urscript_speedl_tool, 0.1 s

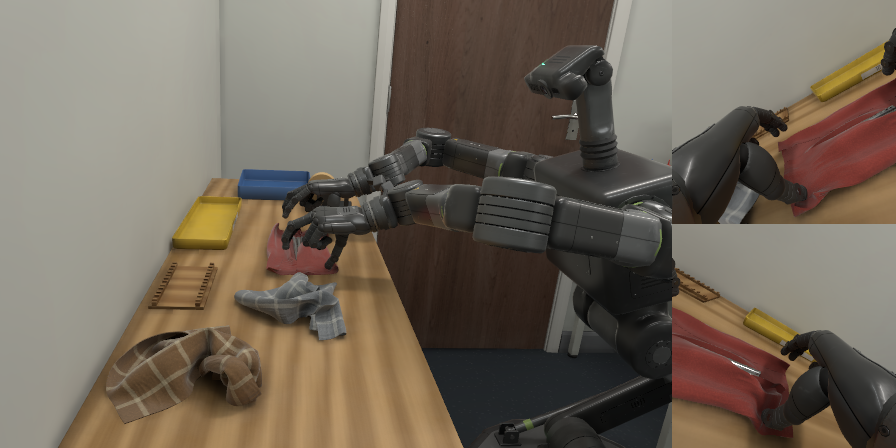R -49 394 1181, -46 88 -13, -89 -46 1, 80, tips 15 -1 124, 24 94 126, 6 94 125, -10 40 66, -22 39 59. L -32 392 990, -48 87 9, 87 47 11, 81, tips 15 2 125, 24 -94 125, 7 -94 126, -10 -40 66, -21 -39 60. Base. Camera 1231, 2 32 95, 100 -6 0

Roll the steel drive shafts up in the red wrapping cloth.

speedl(in_tool([0.004, -0.024, -0.036, 0.00, 0.00, 0.00]), a=5) # right
rq_move(27) # right
set_thumb([0.000, 0.000, 0.000]) # right
set_index([0.000, 0.000, 0.000]) # right
set_middle([0.000, 0.000, 0.000]) # right
set_ring([0.000, 0.000, 0.000]) # right
set_little([0.000, 0.000, 0.000]) # right
speedl(in_tool([0.004, 0.022, -0.035, 0.00, 0.00, 0.00]), a=5) # left
rq_move(24) # left
set_thumb([0.000, 0.000, 0.000]) # left
set_index([0.000, 0.000, 0.000]) # left
set_middle([0.000, 0.000, 0.000]) # left
set_ring([0.000, 0.000, 0.000]) # left
set_little([0.000, 0.000, 0.000]) # left
set_base([0.000, 0.000, 0.00])
